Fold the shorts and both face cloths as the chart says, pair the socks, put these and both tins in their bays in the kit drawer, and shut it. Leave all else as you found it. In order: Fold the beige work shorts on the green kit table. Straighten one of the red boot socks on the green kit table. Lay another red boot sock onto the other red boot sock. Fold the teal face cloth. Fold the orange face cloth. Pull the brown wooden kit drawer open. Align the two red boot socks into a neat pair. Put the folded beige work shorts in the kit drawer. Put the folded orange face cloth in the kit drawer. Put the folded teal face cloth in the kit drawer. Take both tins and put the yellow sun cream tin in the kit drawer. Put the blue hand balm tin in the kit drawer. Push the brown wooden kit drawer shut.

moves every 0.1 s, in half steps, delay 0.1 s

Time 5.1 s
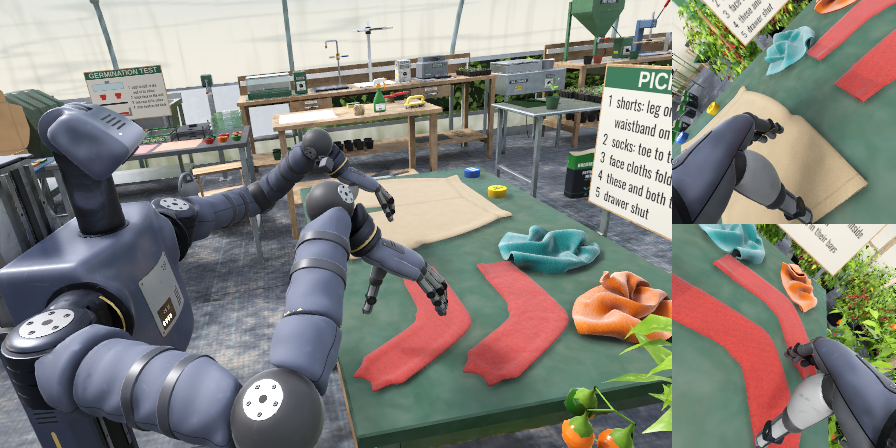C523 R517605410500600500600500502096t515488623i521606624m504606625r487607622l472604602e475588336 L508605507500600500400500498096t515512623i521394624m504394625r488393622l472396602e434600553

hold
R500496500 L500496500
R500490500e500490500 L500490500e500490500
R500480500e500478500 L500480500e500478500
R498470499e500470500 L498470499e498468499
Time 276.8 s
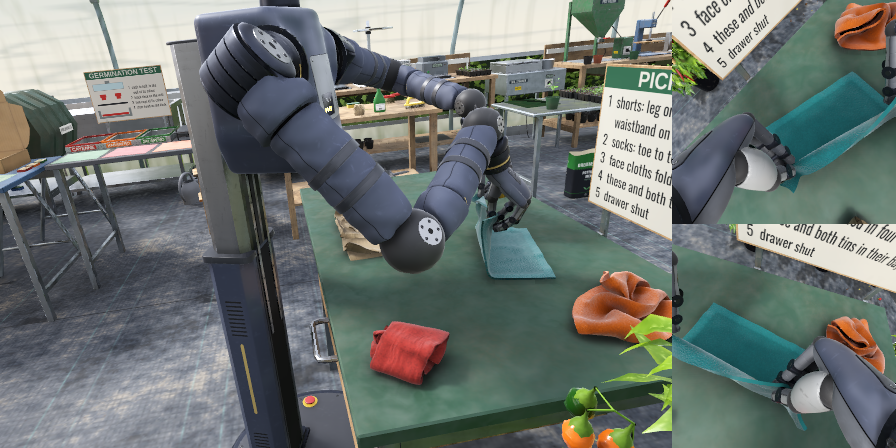C523 R576596469472592527593533485000t514537626i521551626m503550626r487547622l472549609e519570397 L583596511463592486408467524000t513462625i520448626m504449626r487453622l472451610e534527591

R547518490503500513500 L538518492504496513500
R546522489503500513500 L537522494503494513500
R545526491503500513500 L534526495503496513500
R540530491501500512500 L534528495503496513500
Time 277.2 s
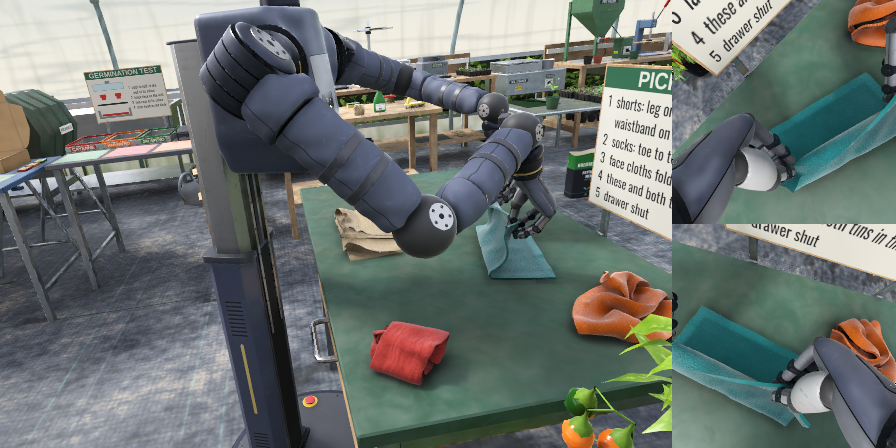C523 R586601467462588529589543486000t514537626i521550626m503550626r487547622l472549609e524566401 L591601509455588486412457519000t513462625i520448626m504449626r487453622l472451610e542531584

R538530492501500512500 L531532496503496513500
R535534493501500512500e525474513 L527536496504496511500
R532536494502500510500e530468508 L524536496504496511500
R526538493502500510500e526470511 L521538497504496511500
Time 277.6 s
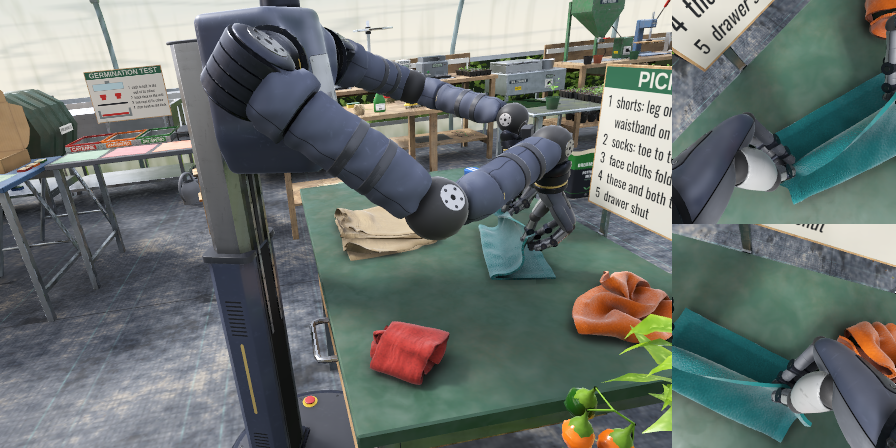C523 R594608465454583530585552487000t514537626i521550626m503550626r487547622l472549609e530562405 L598608508447584487416449516000t513462625i520448626m504449626r487453622l472451610e548535577

R521538495502500510500e521472515 L519536498503496508500
R515530496e515478514 L513530497502496505500
R510520498501502503500e510486512 L507522499500498504500
R504510497e506494505 L503512499
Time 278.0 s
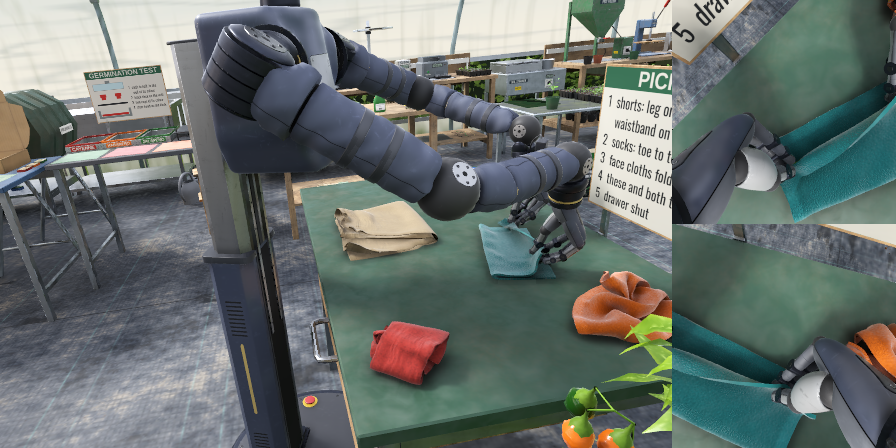C523 R598615465449580531581557488000t514537626i521550626m503550626r487547622l472549609e534556408 L601615508442580486419443513000t513462625i520448626m504449626r487453622l472451610e552539570

hold
hold
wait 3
R500498500l500501500 L500498500
Rt502517495i500495498m501498498r500505500l499505501e506494496 L500496500t503486495i501506498m500502498r500496500l499496500
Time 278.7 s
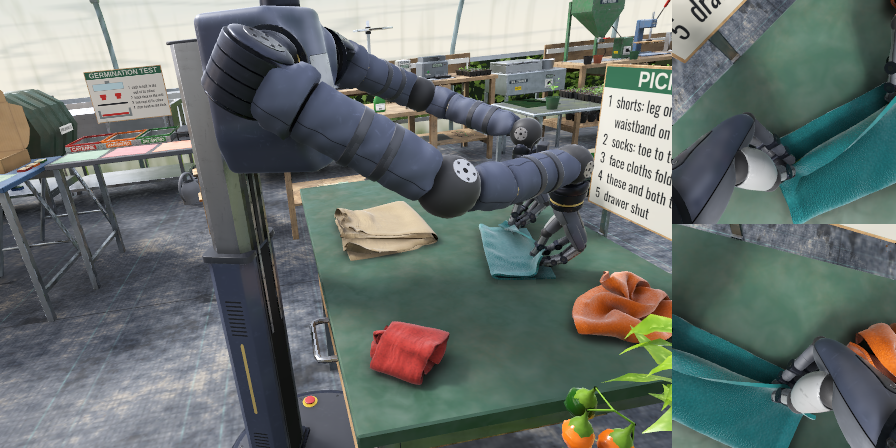C523 R598616464449580531581557487000t514537626i521550626m503550626r487547622l472549609e535555409 L601616508441580486419443513000t513462625i520448626m504449626r487453622l472451610e552540569

R501496498t501502497i500507500m501509499r500510500l499511501 L501494503t502500498i501494500m500492499r500487501l499489501
R501496498t501491498i500514499m501514499r499521502l500516500e507490495 Lt502510499i501486500m500488500r500484500l499483501
R500494500t501488498i500514499m501513499r500515500e510488494 L500496500t501513500i500485500m500487500l500488500
Rt500488500i500511500m500510500r500508499l501506499e507490495 Li500490499m500490500r500491499l499491499
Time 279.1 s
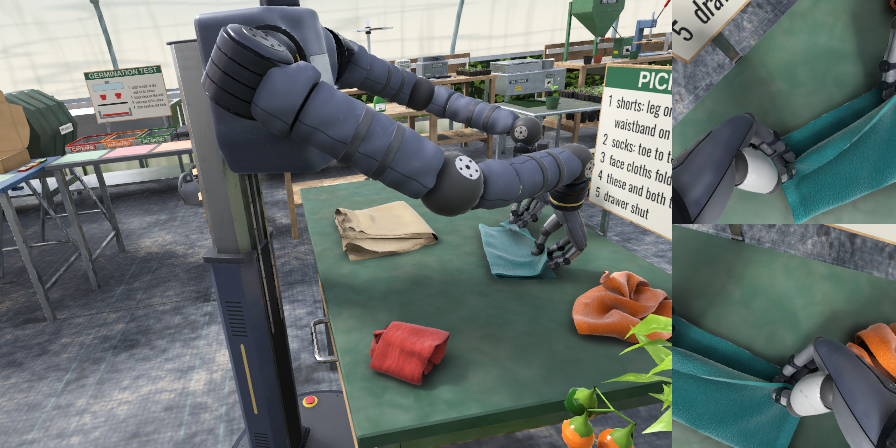C523 R598615464449580531581557487005t515537624i521557626m504558625r487558623l472559610e536553408 L602615508441580486419443513005t515463624i521443626m504443625r487442622l471440611e552540570

Rt500495500i500504500m500504500r501502498l501505499 Lt500504500i500497499m500495499l501496499
R500498500 L500498500m500498500
Rt500501500r500501500l500503500
hold
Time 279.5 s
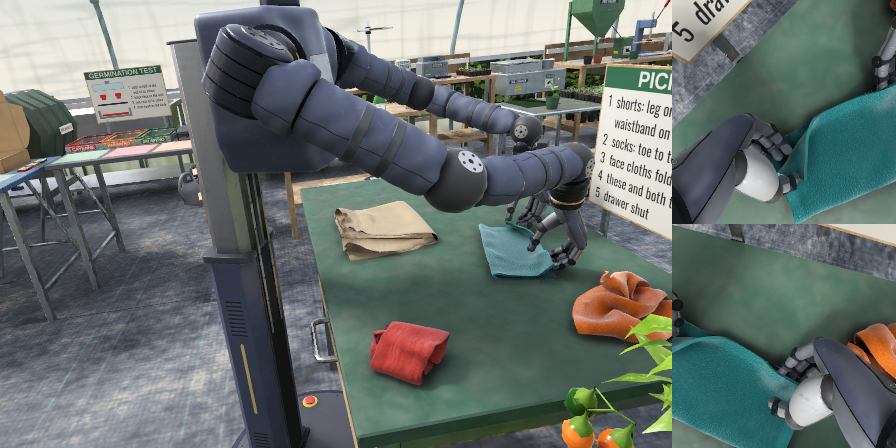C523 R598615464449580531581557487025t515527624i521567625m504567625r488567621l473568609e537552407 L602615508441580486419443513024t515473624i521433625m504433625r487433621l472432610e552540570

hold
hold
R506496501 L508496497
R514492498499500497500e512486504 L520492496501500498500
R522486496e517472502 L530488495500500496500
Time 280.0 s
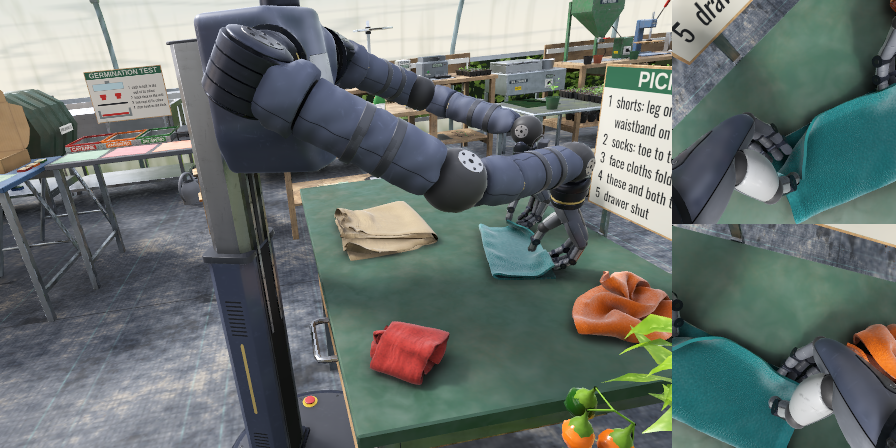C523 R599614464449580531581557487024t515527624i521566625m504567625r487567622l472569609e537552407 L602614508441580486419443513025t515473624i521433625m504433625r487433621l472432609e552540569

R527480491498500495500e519468498 L534484495499500493500
R528472489496498489500e513468487 L536476496499504488500
R521468486493498483500e511474470 L533470496500508482500
R516464481493498479500e505480458 L527466496500510478500
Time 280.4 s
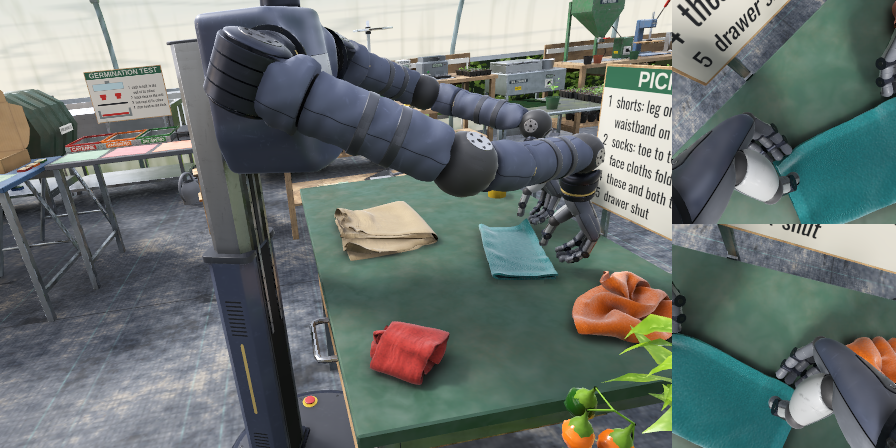C523 R605610463453583530584553487024t515527624i521566625m504567625r487567622l472569609e540545406 L610611507446583487416447514025t515473624i521433625m504433625r487433621l472432609e555539567

R510462476491496478500 L520464496501512476500
R504464475491496478500 L510466498501512476500
R495468475490496479500 L500470500500512478500
R487470473492494480500 L496472500501512480500
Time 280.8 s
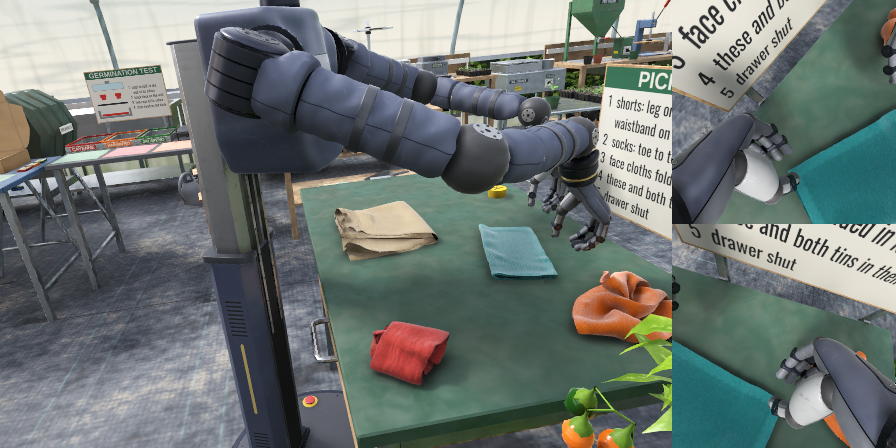C523 R608603458467591523592537486024t515527624i521566625m504567625r487567622l472569609e541542396 L615604506460591491410463521025t515473624i521433625m504433625r487433621l472432609e554536570

R480470472492494480500 L494472499500512482500
R473472469492494480500 L492472498498512481500
R465474467492494480500 L487474500498512481500
R458478468493494483500 L482476500500512482500
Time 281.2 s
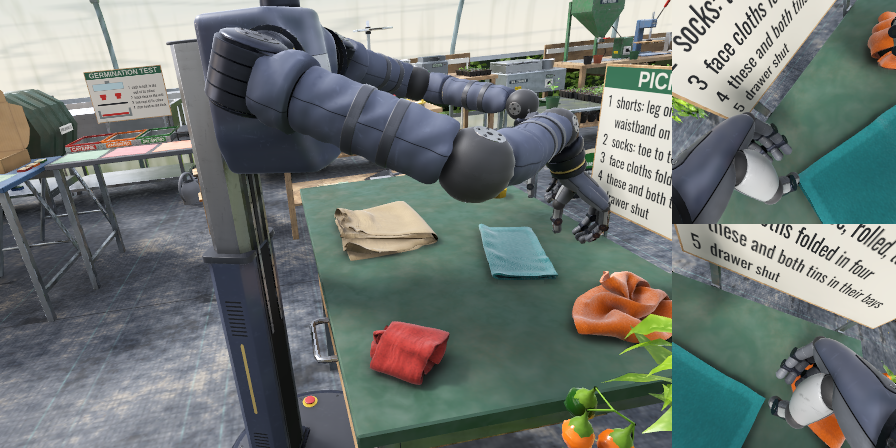C523 R604596451481597516597521488024t515527624i521566625m504567625r487567622l472569609e537540384 L614598506474596494408477530025t515473624i521433625m504433625r487433621l472432609e550533576

R457480470494496486500 L482480500499512484500
R465486476495496488500e480492459 L485484499499508488500
R475492483496496491500 L489490499500506491500
R487496491 L494496499
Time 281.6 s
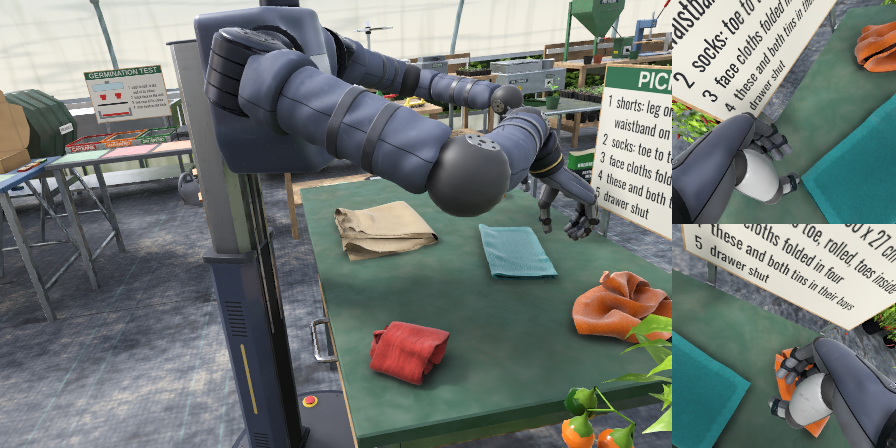C523 R596592445492599510599509491024t515527624i521566625m504567625r487567622l472569609e532540373 L611593506485599496408488538025t515473624i521433625m504433625r487433621l472432609e546531581

hold
hold
hold
R496498494t500495500i500505500m500504500r500505500l500505500 L498500495500506500500t500505500i500495500m500496500r500496500l500495500e505490498
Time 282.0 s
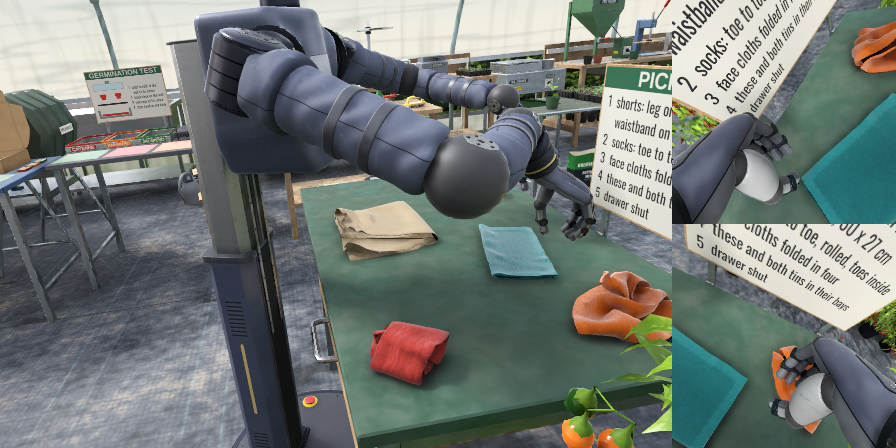C523 R594592443494599509599507491024t515527624i521566625m504567625r487567622l472569609e531539371 L610593506487599496408490539025t515473624i521433625m504433625r487433621l472432609e545531581

R493496483500498500500 L496500489501512498500t500506500i500494500m500495500r500494500l500494500e505492498
R488496470499494497500 L493498483501518498500
R483496462499492497500 L487502476503526499500
R481496457497492496500 L488502471503530499500m500499500
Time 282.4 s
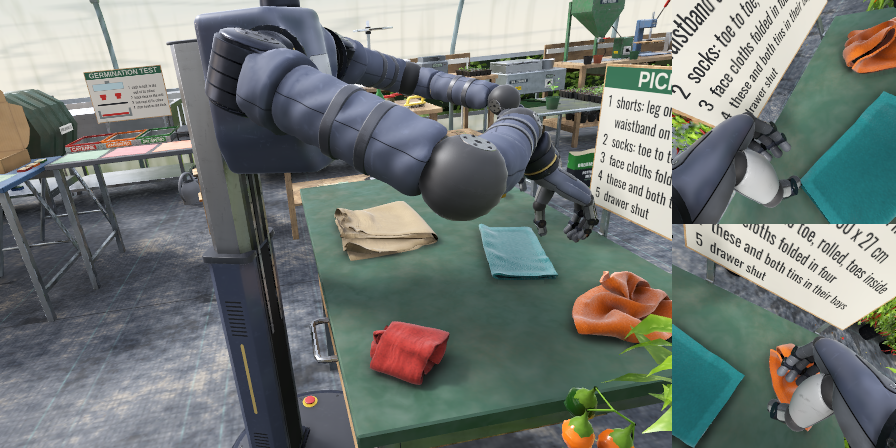C523 R593591440495599509600506494033t515523624i521571625m504571625r487572622l472573609e529539367 L610593504487599497412490546035t515478624i521428625m504429625r487427621l472426609e546530581

R479494456497490496500 L486502466501532498500
R479494456499490497500 L484504465501532498500
R480494459499492497500 L484506465503532499500
R479496461497492496500e469486464 L483506462503532499500
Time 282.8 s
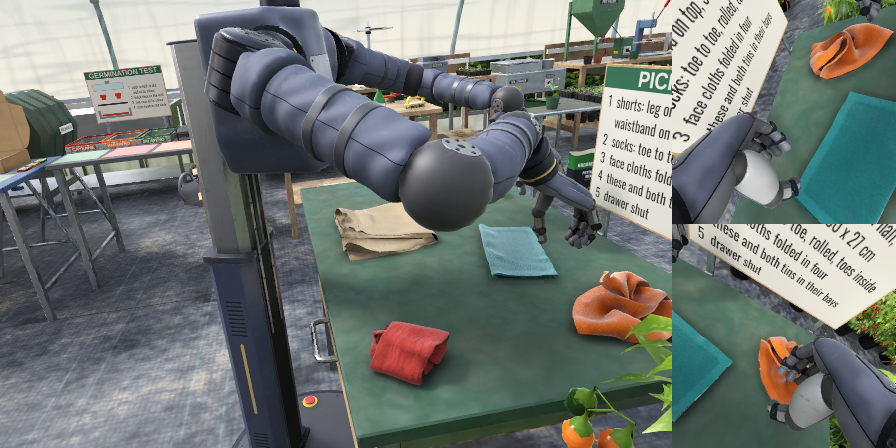C523 R589590430497600507600503500033t515523624i521571625m504571625r487572622l472574609e522537358 L606594498488599502425490566036t515479624i521427625m504428625r487427621l472426609e549531578

R481496462497490496500e467482463 L483506462502532496500
R481496462499490497500 L481506462502532496500
R479498465499490497500 L480506459503532499500
R480498468497492496500 L479508453503532499500
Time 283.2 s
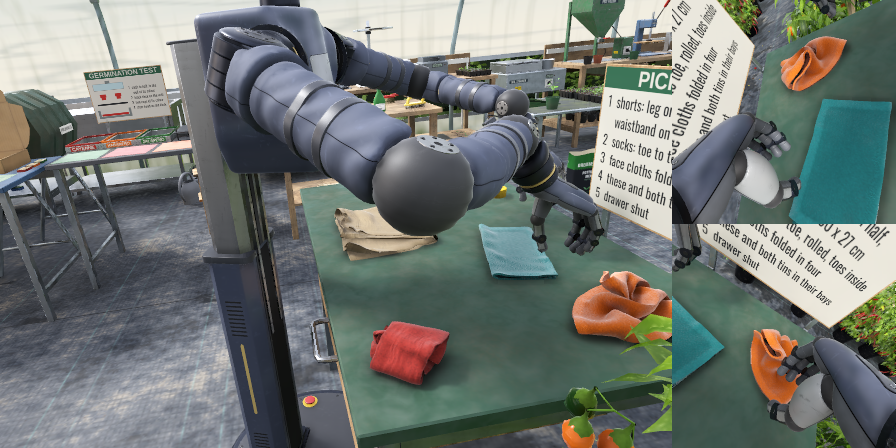C523 R585589422499600506600501507033t515523624i521571625m504571625r487572622l472574609e514534350 L603595489491599506444490582036t515479624i521427625m504428625r487427621l472426609e552532573

R480498468497492496500 L477510448503532499500
R481496470499492497500 L472512444503532499500
R482496473499492497500 L470514440503532499500
R481496475498492495500 L470518440503532499500
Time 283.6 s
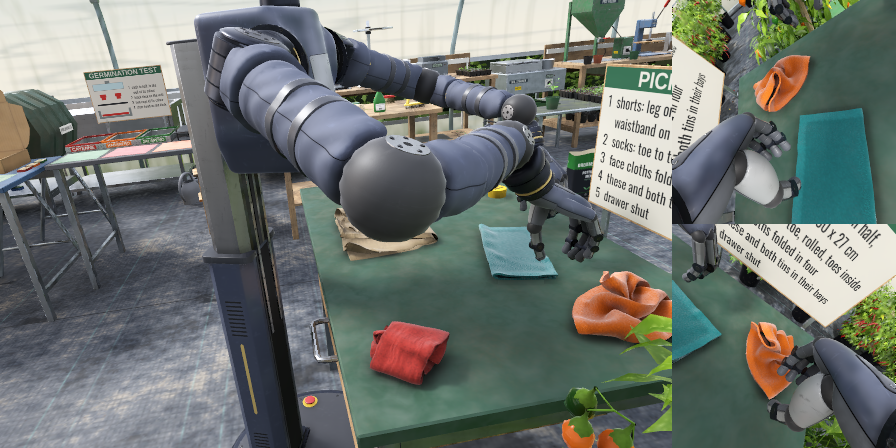C523 R581589414501600504599498514033t515523624i521571625m504571625r487572622l472574609e507532344 L598597478494599510466488593036t515479624i521427625m504428625r487427621l472426609e557535566

R480498472497492496500 L470520440503532499500e522512451
R480498472499492497500 L472524444503532499500e521510450
R480498472499492497500 L474526449501532498500
R479500471497492496500 L475528456501532498500
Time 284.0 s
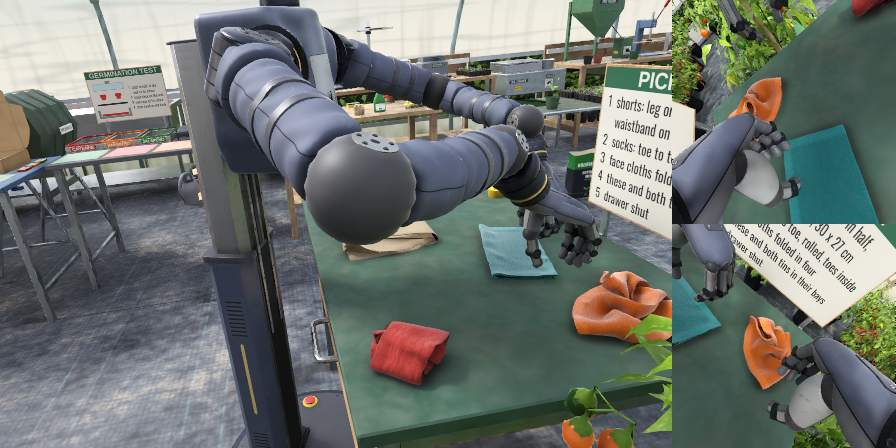C523 R577588409504600503598495520033t515523624i521571625m504571625r487572622l472574609e499530340 L592602465498599514489486598036t515479624i521427625m504428625r487427621l472426609e562538555

R476500472497492496500 L479534465503530499500
R475500470500492496500 L485540477502524501500
R477500470502492496500 L490546484500516500500
R480500477501494498500 L494544490500510500500
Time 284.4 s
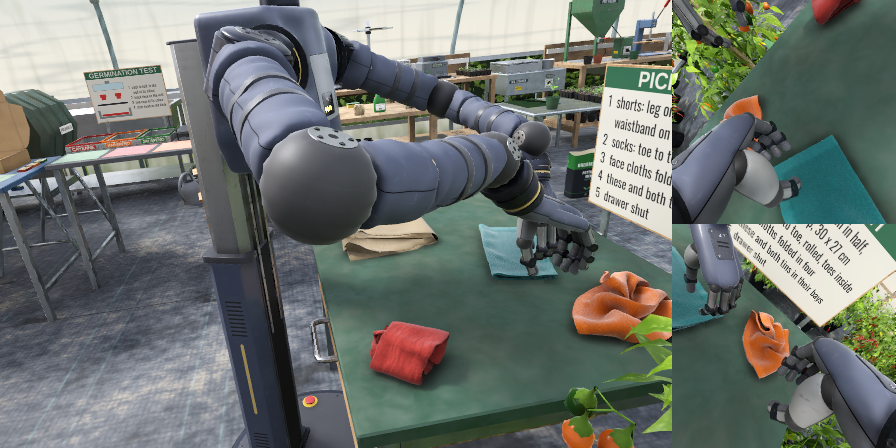C523 R572588402507600502596492526033t515523624i521571625m504571625r487572622l472574609e490527336 L587609457501599515511484598036t515479624i521427625m504428625r487427621l472426609e564542545

R486500484 L496536496500506500500
R493500492500498500500 L500520500
hold
hold
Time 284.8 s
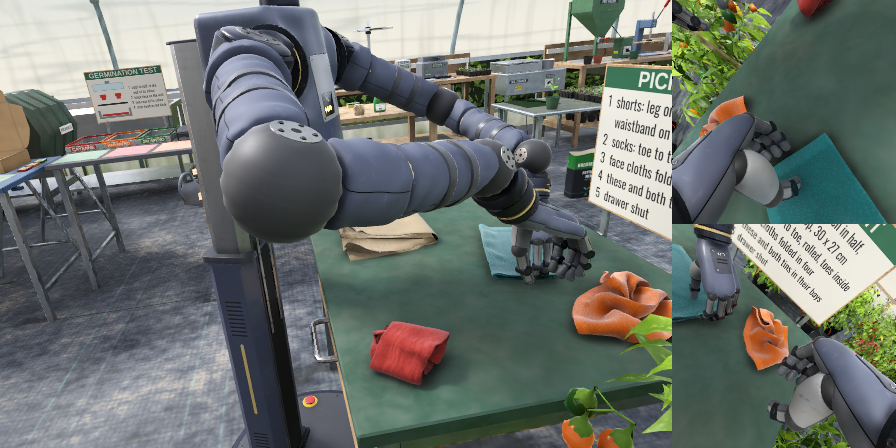C523 R568588398508600503595491529033t515523624i521571625m504571625r487572622l472574609e485525334 L586617456502599516517484597036t515479624i521427625m504428625r487427621l472426609e563546542

hold
L500504500
L500508500
L498512499
L498512499
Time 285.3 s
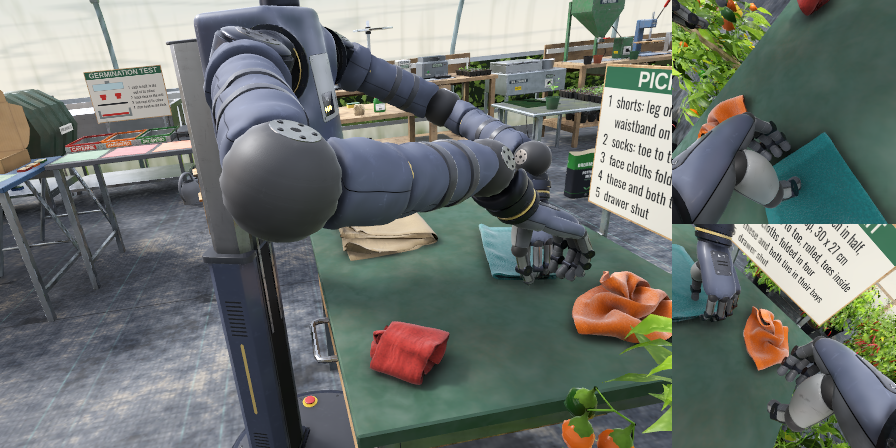C523 R569588398508600503595491529033t515523624i521571625m504571625r487572622l472574609e485525334 L586618456502599515516484597036t515479624i521427625m504428625r487427621l472426609e563547542

L500510500
L500510500
hold
hold
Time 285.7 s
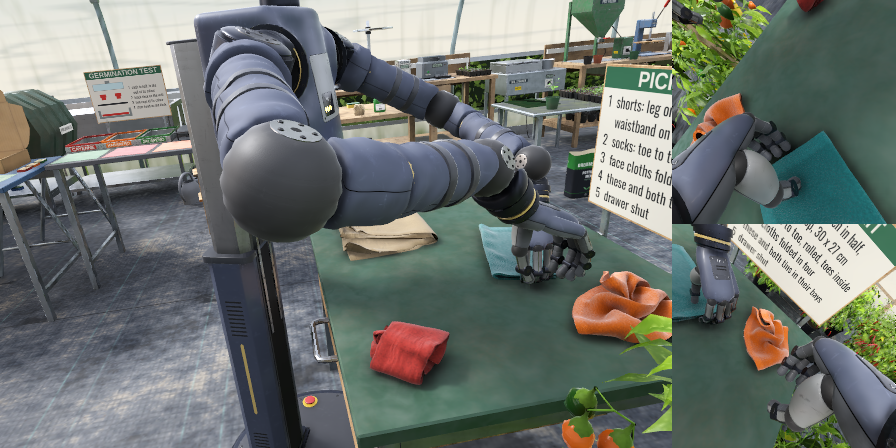C523 R569588398508600503595491529033t515523624i521571625m504571625r487572622l472574609e485525334 L586620456502599515516485597036t515479624i521427625m504428625r487427621l472426609e562548541

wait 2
L501502503503500499500t500496500i500503500m500504500r500504500l500503500
L502502505t500495500m500505500l500504500
L501502507505500498500i500504500m500505500r500504500l500505500
L501502507505500498500t500496500i500503500m500505500r500504500l500505500
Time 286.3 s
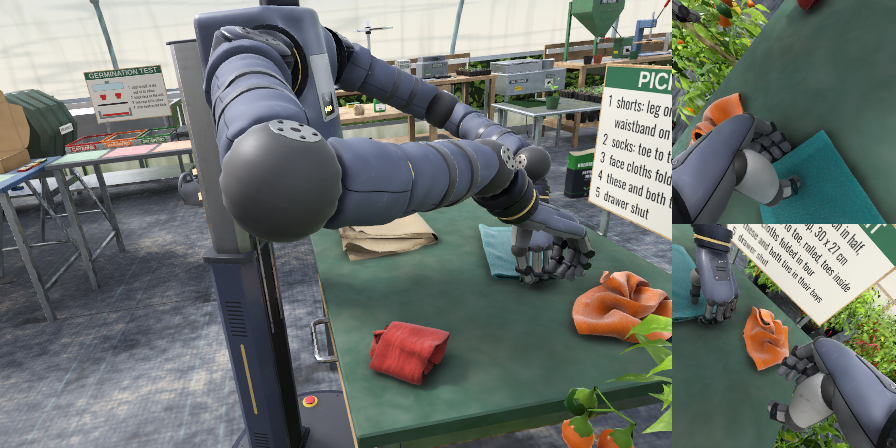C523 R568588398508600503595491529033t515523624i521571625m504571625r487572622l472574609e485525334 L586620456503599516516484597031t515476624i521430625m504431625r487430621l472428609e562548541

L501502507505500498500t500497500i500503500m500505500r500504500l500505500
L501500507504500500500t500497500i500503501m500505500r500504500l500506500
L502500505504500500500t500496500i500503501m500505500r500504500l500506500
L502502505505500498500t500496500i500504500m500505500r500504500l500506500
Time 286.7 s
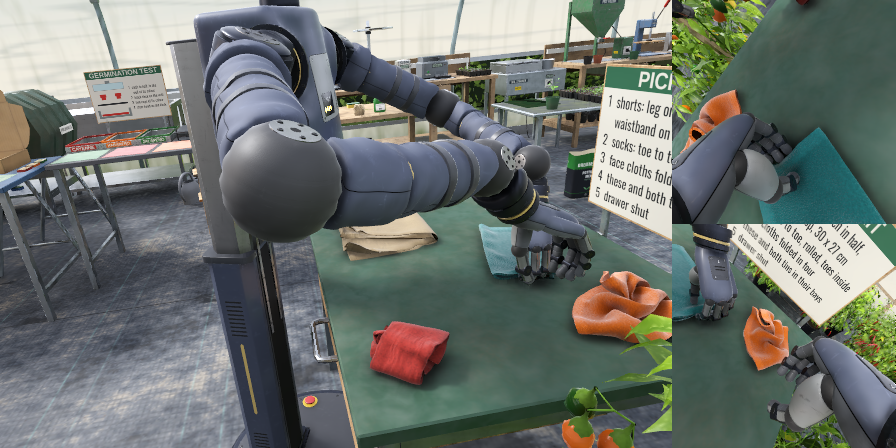C523 R568588398508600503595491529033t515523624i521571625m504571625r487572622l472574609e485525334 L586620458503598520516480597022t515472624i521434625m504437625r487434621l472434610e563547541

L501502507505500498500t500496500i500506500m500506500r500504500l500506500
L501502507504500500500t500496500i500505500m500506500r500504500l500506500
Lt500496500i500505500m500506500r500504500l500506500
Lt500495500i500506500m500506500r500504500l500506500
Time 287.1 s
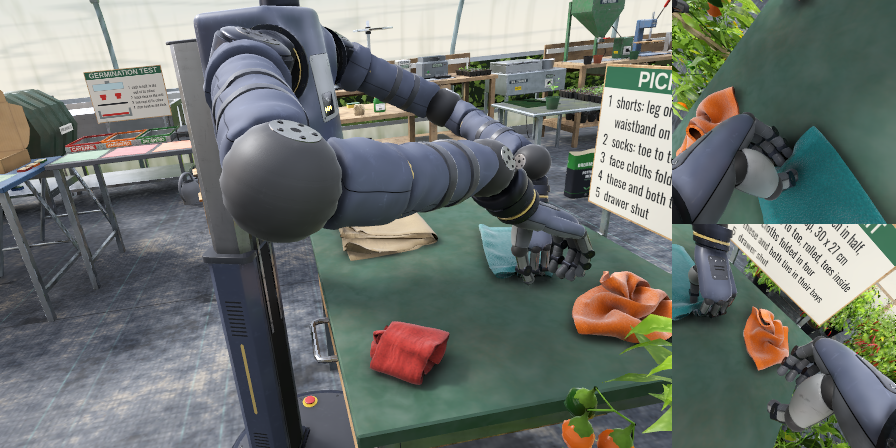C523 R569588398508600503595491529033t515523624i521571625m504571625r487572622l472574609e485525334 L587620459504597523516476596011t515468624i521440626m504443626r487439621l472442610e563546541

Lt500495500i500506500m500507499r500504500l500506500
Lt500493500i500506500m500507499r500504500l500505499
Lt500497499i500508499m500507498r500505500
Li500508498m501504498r500505500
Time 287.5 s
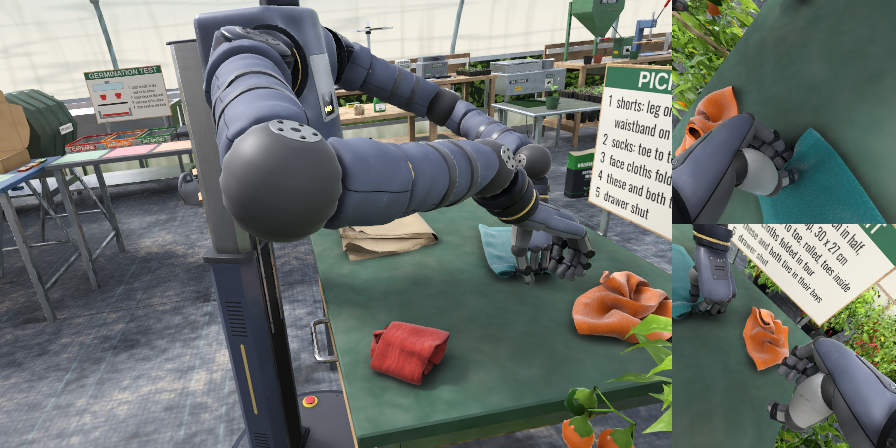C523 R568588398508600503595491529033t515523624i521571625m504571625r487572622l472574609e485525334 L587620459504597523516476596007t515467626i521444626m503448627r487444621l472450609e563546541

Lt500492498i500505498m501504498r500507500
Lt501484496i499506497m501505497
Lt502478494i499509497m500507497
Lt502475492i498511496m500508496
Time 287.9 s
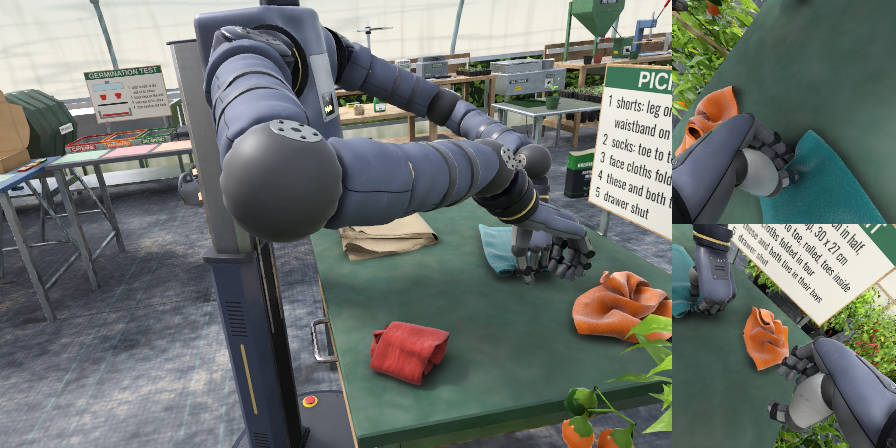C523 R569588398508600503595491529033t515523624i521571625m504571625r487572622l472574609e485525334 L587621459504597524516476596005t515468626i522447626m504449627r487451622l472451609e563546541

Lm501508496
L500500500
L501496503497500501500i500512495
L502488505493500501500
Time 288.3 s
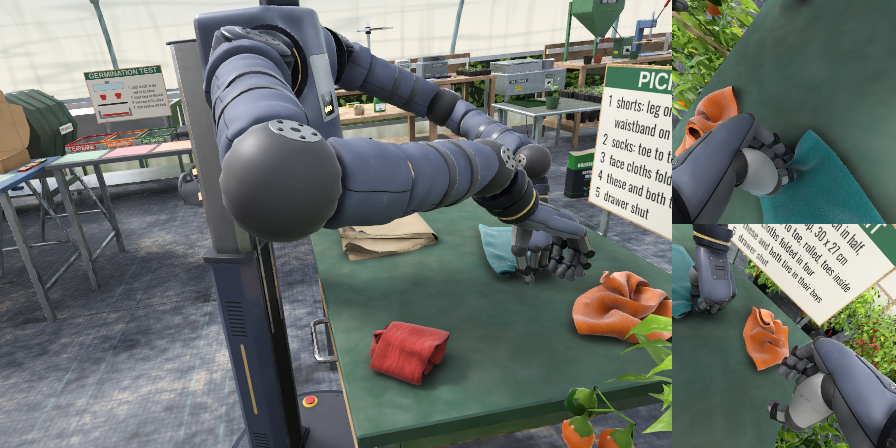C523 R568588398508600503595491529033t515523624i521571625m504571625r487572622l472574609e485525334 L587620459504597524516476596004t514466625i520447626m504449627r487452622l472451609e563546541

L502480510487500500500
L502474514483502503500e495490538
R497498501 L504470520480502504500
L504468524479500503500
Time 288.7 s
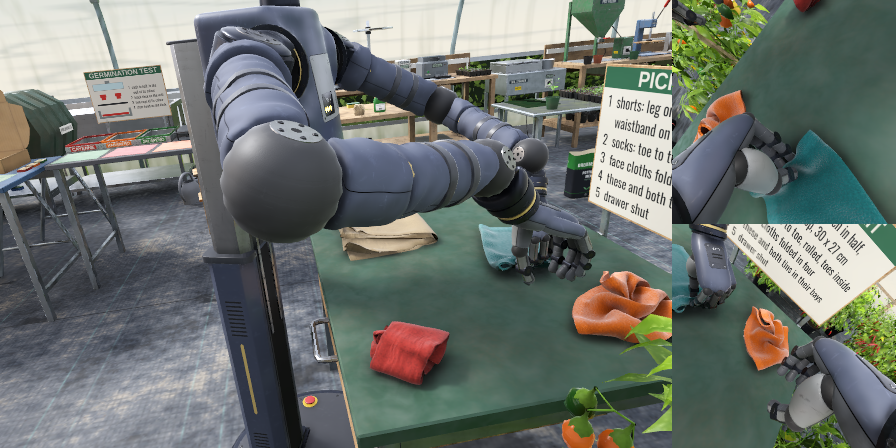C523 R569588398508600503595491529033t515523624i521571625m504571625r487572622l472574609e485526334 L587617461503599515517485597003t515466625i522446626m504449627r487453622l472451609e562545547

R500500500 L502470528479500505500
L505470530479500505500
L507472535478500504500
L506472541478502504500
